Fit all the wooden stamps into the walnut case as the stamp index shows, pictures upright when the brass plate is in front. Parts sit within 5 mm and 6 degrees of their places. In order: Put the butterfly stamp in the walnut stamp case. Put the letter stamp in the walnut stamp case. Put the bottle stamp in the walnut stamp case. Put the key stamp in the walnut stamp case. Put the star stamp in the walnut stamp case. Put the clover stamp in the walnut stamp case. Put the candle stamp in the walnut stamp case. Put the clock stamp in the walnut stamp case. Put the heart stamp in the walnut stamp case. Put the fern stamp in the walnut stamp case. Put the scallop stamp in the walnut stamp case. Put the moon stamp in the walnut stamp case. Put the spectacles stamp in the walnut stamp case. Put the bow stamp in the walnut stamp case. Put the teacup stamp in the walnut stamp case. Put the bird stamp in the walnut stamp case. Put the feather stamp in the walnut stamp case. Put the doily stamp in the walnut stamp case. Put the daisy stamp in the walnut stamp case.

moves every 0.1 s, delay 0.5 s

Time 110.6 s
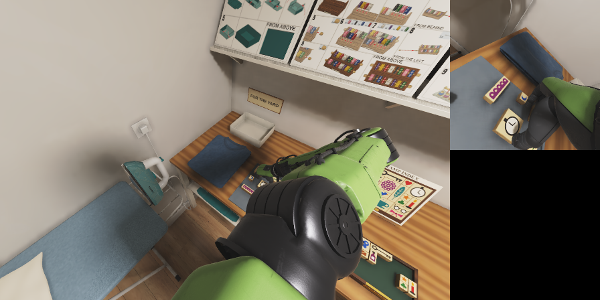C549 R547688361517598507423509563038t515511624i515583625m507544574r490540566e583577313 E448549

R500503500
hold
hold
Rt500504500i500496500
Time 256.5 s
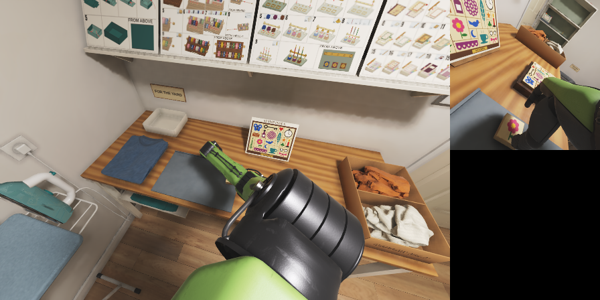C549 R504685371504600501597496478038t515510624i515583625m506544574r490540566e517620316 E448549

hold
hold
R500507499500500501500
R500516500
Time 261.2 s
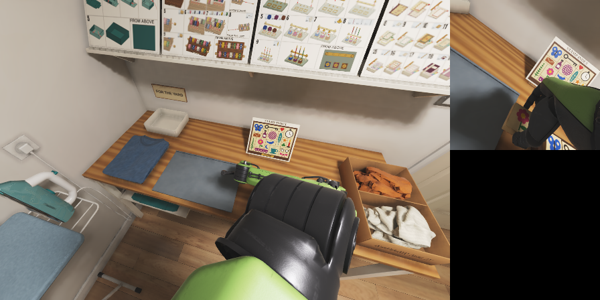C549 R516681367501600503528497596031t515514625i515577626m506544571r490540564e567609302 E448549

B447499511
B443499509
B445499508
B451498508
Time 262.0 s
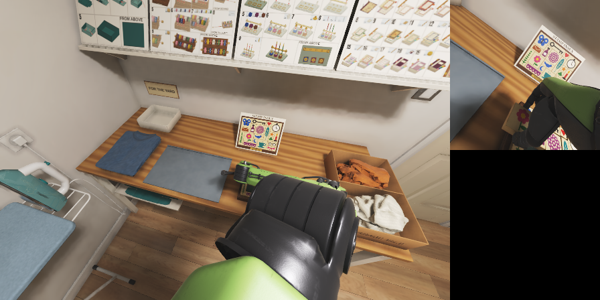C548 R516681368501600503529497596031t515514625i515577626m506544571r490540564e566609303 E448549

hold
R499500501
hold
hold
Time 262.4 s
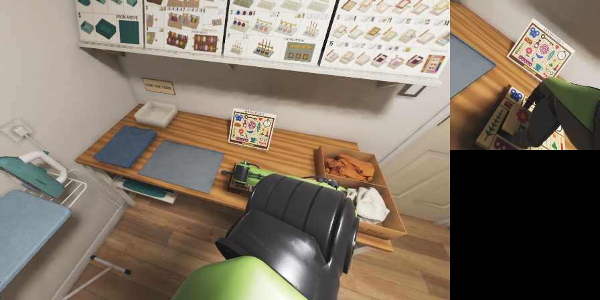C548 R515681368501600503528497596031t515514625i515577626m506544571r490540564e565609303 E448549

hold
hold
hold
hold
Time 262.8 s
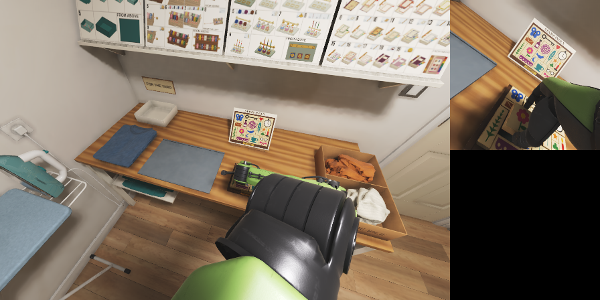C549 R516681368501600503529497596031t515514625i515577626m506544571r490540564e567609302 E448549

R501503499500500501500 B500500500
R502508499500500503500
R501509500
R500508500499500502500
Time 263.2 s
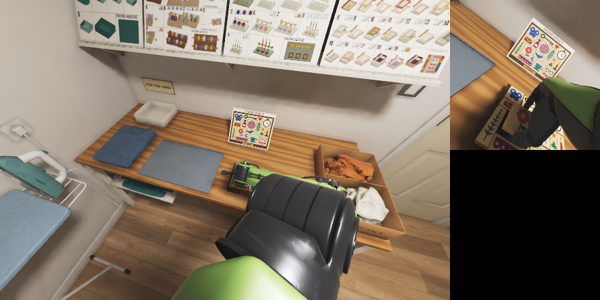C549 R516681367501600503529497596031t515514625i515577626m506544571r490540564e567609302 E448549

R500505500
R500501500500500500500
R500499500
hold
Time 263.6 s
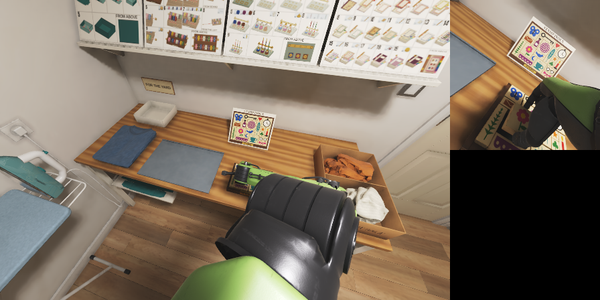C549 R516683367499600503529498596031t515514625i515577626m506544571r490540564e567609301 E448549

hold
R500501500
R499503500500500501500
R499504500
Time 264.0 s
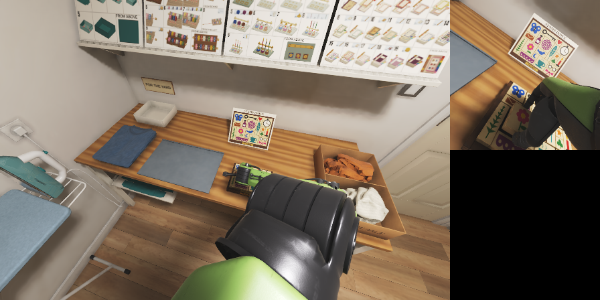C549 R516685368498600502529498596031t515514625i515577626m506544571r490540564e566610301 E448549

R500505500
R500506500499500500500
R500506500
R500505500
R500504500
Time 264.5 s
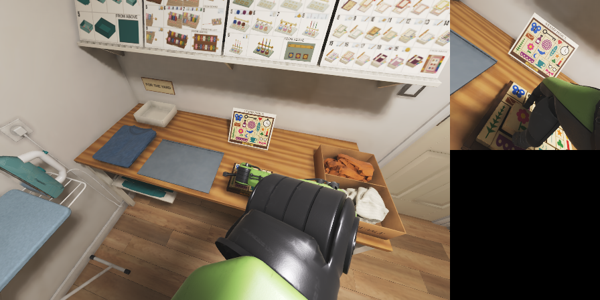C549 R516686368497600502529499596031t515514625i515577626m506544571r490540564e566611301 E448549

R500502500500500500500
hold
hold
Rt501501500i500499500
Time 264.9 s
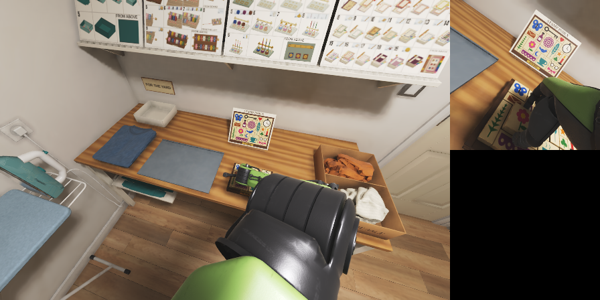C549 R516689368497600501529500596031t515514625i515577626m506544571r490540564e565612300 E448549

Rt499500500i500499500
Rt500498500i500502500
Rt500497500i500503500
Rt500497500i500503500
Rt500499500i500503500m500500501r500500501
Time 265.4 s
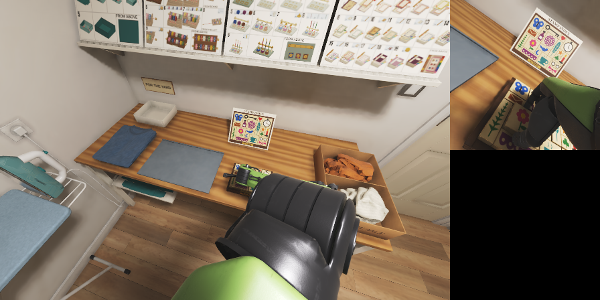C549 R516689368497600501529500596032t515514625i515577626m506544571r490540564e564612300 E448549

Rm500500502r500500502
hold
Rm500500502
Rr500500501
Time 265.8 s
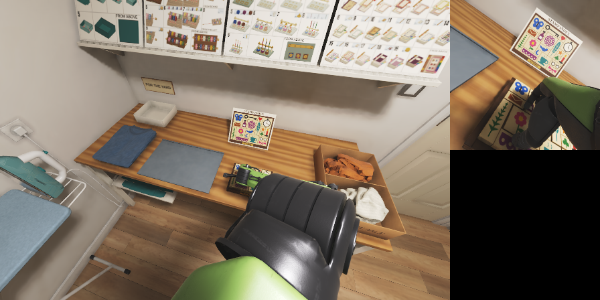C549 R516689368497600501529500596036t515511625i515580626m506544572r490540564e564612300 E448549

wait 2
R500491499501500500500
R500479499502500499500
R501468499504500497500
R502461499505499495500
R504458498504497490500
R507460498503496485500
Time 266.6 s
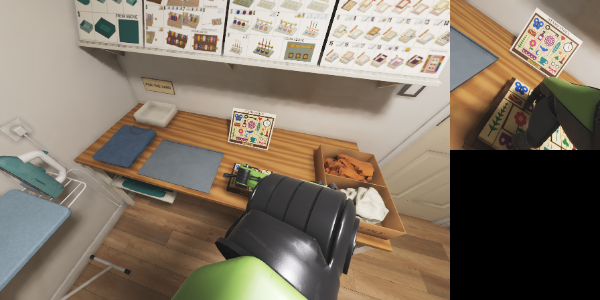C549 R516688368497600502529499596036t515511625i515582626m506544574r490540566e565611300 E448549

R509471498500496482500
R510482499497496482500
R510491499496496484500
R510496499495496486500
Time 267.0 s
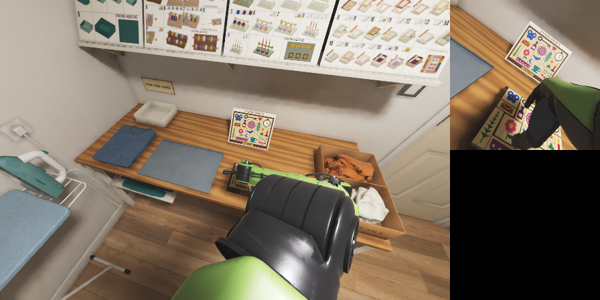C549 R517674368503600507527492596036t515511625i515582626m506544574r490540566e571602306 E448549

R509499499495496489500
R507500500496497492500
R504500500498499495500
hold
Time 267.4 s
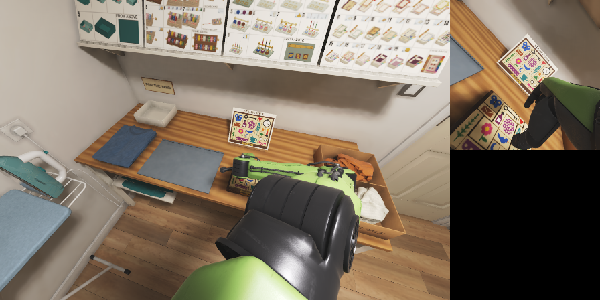C549 R523663367529595506517488598036t515511625i515582626m506544574r490540566e571600310 E448549

hold
R500500500500500500500
hold
hold
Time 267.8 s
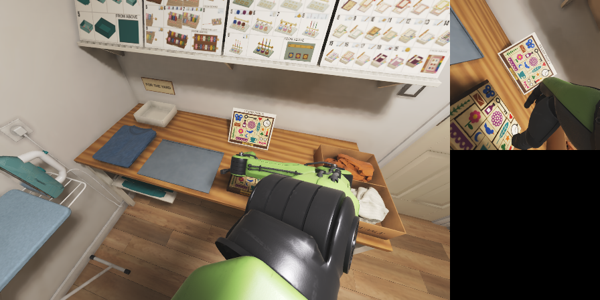C549 R527662366541591502512492599036t515511625i515582626m506544574r490540566e569601310 E448549

hold
hold
hold
hold
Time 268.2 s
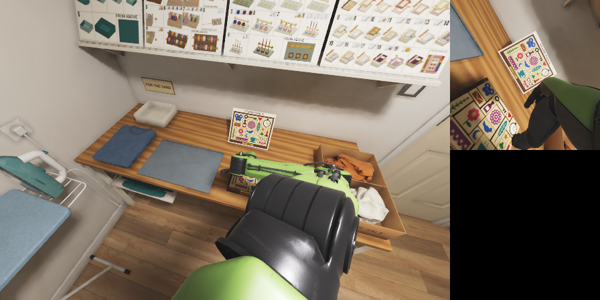C549 R527662366541591502512492599036t515511625i515582626m506544574r490540566e569601310 E448549

hold
hold
hold
hold
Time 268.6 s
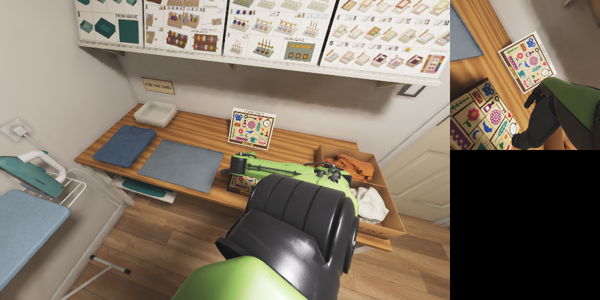C549 R527662366541591502512492599036t515511625i515582626m506544574r490540566e569601310 E448549

done
